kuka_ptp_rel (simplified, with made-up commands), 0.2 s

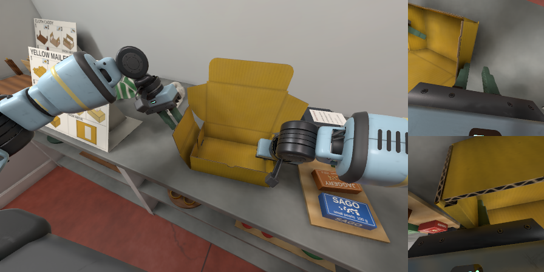R joints 129 28 -109 105 61 -68 86, 585 -100 803, 49 1 -87, -2 100 0, 9. L joints 111 49 -68 96 98 -83 47, 564 210 893, 7 -42 -91, -2 91 -42, 28. Torso joints 317. Base. Camera 220 22 1220, 68 19 -71, 27 -96 0

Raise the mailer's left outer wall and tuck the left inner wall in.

R: PTP_REL {A1 -0.02, A2 -0.04, A3 -0.03, A4 -0.05, A5 0.00, A6 0.05, A7 -0.17}
R: GRIP(0.1)
L: PTP_REL {A1 -4.89, A2 0.97, A3 2.58, A4 1.90, A5 0.77, A6 8.68, A7 -3.27}
L: GRIP(60.9)
